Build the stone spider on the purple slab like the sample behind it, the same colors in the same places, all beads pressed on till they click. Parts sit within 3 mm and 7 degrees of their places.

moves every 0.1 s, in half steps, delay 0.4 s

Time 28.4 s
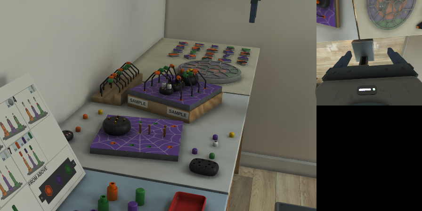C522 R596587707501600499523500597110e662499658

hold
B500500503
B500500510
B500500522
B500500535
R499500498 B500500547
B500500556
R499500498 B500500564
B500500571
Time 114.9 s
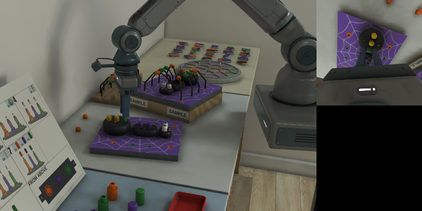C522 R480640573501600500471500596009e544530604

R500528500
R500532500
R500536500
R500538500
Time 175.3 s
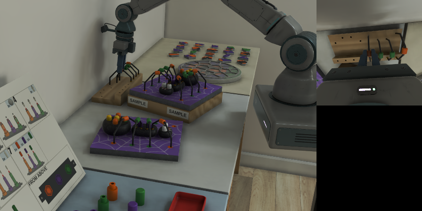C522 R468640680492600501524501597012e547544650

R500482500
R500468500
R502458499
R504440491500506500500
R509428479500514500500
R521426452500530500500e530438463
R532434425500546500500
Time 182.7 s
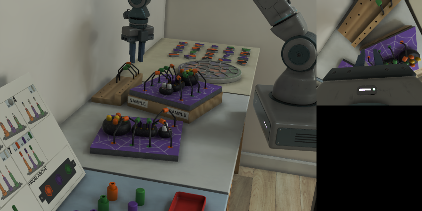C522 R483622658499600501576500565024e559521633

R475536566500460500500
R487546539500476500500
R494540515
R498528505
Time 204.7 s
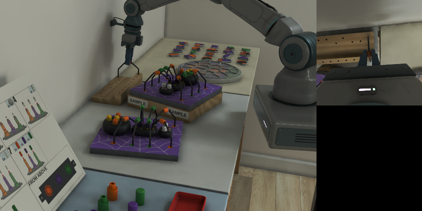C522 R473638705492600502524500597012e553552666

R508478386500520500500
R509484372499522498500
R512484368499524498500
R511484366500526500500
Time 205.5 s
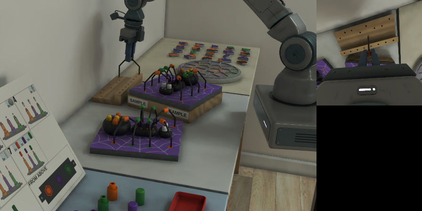C522 R476627673492600504543500590012e557532650

R511486366500524500500
R511486366500524500500
R509486367498524501500
R511484366498526501500
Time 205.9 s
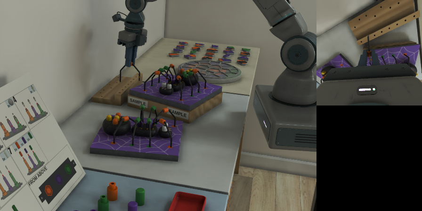C522 R479624647493600505558499581012e559522636

R511486366500526500500
R511494366499524498500
R509506372499522498500
R508530390500520500500e481512453
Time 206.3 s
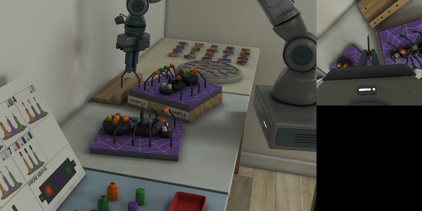C522 R481621620494600507571500570012e560517621

R507550417500516500500e474520462
R505560451498510501500e473524476
R502554478e478522485
R502538495e484516495
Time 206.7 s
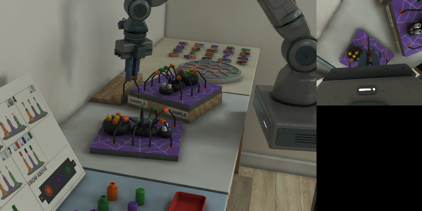C522 R483620594496600508582499558012e560516608

R499524498e487510498
R500512500
R500508500
hold
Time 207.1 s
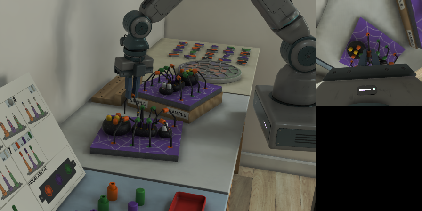C522 R484631585496600508585499553012e555520602

hold
hold
R499504503
R499508503
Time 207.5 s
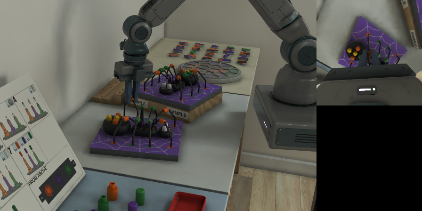C522 R484634585496600508585500553012e553521602

R499512503
R501510502
R500512500
R500512500
R500518500
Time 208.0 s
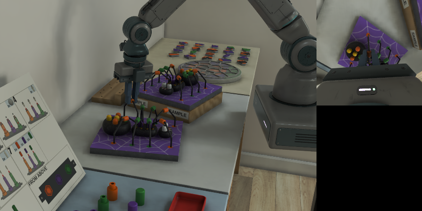C522 R484635585496600508585500553012e553522602

R500520500
R500516500
hold
hold
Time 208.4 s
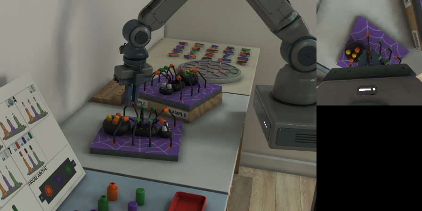C522 R484637585496600508585500553012e551523602

R501502502500500500510
R501502502502500499507
R500500500
hold
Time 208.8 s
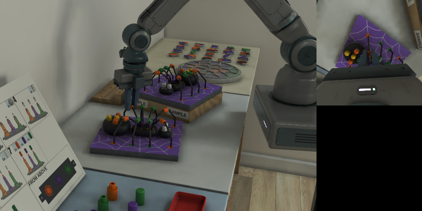C522 R484640585496600508585500553012e550524601

hold
hold
hold
hold
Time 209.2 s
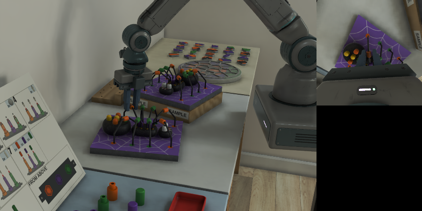C522 R484640585496600508585499553019e550524601

R500482500
R502464499
R503452501
R507454501
R516444505
R532430508
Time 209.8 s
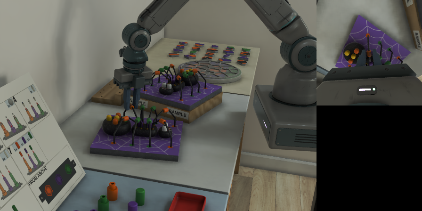C522 R484638585496600509585499553019e550524601

R549422514
R564426517502500499540
R583432523
R594436526
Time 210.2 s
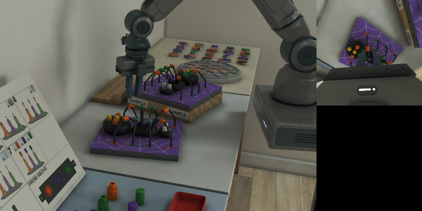C522 R486628586496600509585499553019e556519602

R591448525
R573464521
R542484511
hold
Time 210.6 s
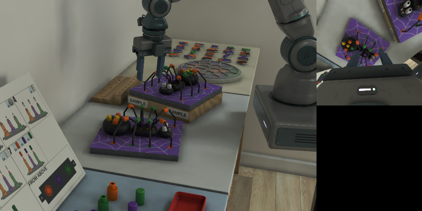C522 R500613589496599509585499553059e571508604

hold
hold
hold
hold
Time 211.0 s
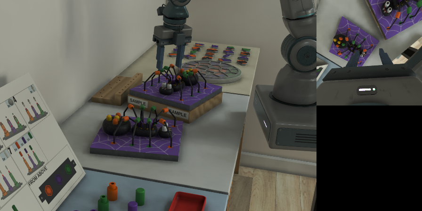C522 R513607593496599509585499553059e587501605

hold
hold
hold
hold
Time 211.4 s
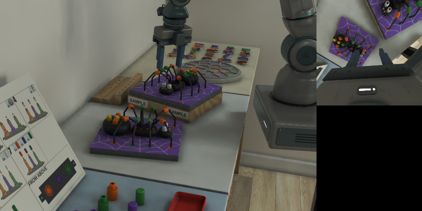C522 R512607593496600509585498553059e587501605

hold
hold
hold
hold
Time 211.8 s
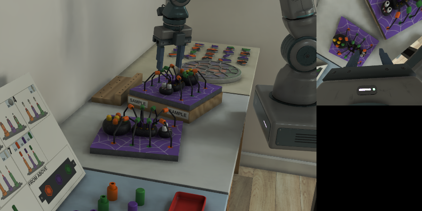C522 R512607593496600509585498553059e587501605

hold
hold
hold
hold
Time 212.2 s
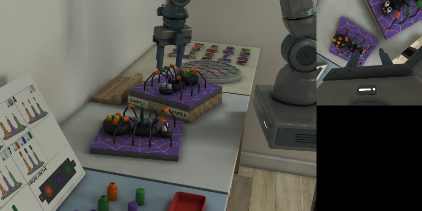C522 R512607593496600509585498553059e587501605

done
